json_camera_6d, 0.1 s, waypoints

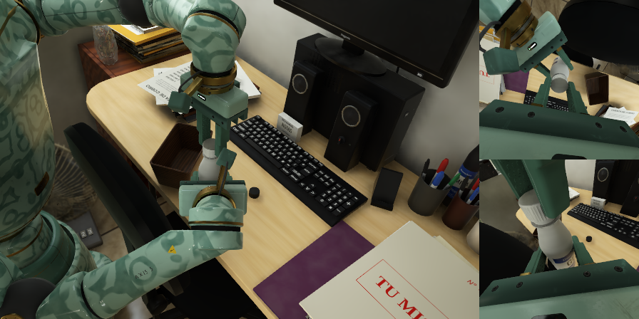R -55 35 754, -10 -31 95, 99 0 10, 47. L -47 -29 686, -6 73 68, -71 -51 49, 31. Camera 769, 6 -73 -68
{"right": {"position": [-0.055, 0.035, 0.754], "rotation": [0.028, -0.952, -0.304, 0.995, -0.004, 0.105], "gripper": 0.047}, "left": {"position": [-0.047, -0.029, 0.686], "rotation": [-0.700, 0.455, -0.550, -0.712, -0.507, 0.487], "gripper": 0.031}}

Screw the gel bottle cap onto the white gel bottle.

{"right": {"position": [-0.054, 0.035, 0.752], "rotation": [0.029, -0.951, -0.307, 0.995, -0.004, 0.104], "gripper": 0.037}, "left": {"position": [-0.050, -0.027, 0.687], "rotation": [-0.992, 0.034, -0.122, -0.112, -0.688, 0.717], "gripper": 0.021}}
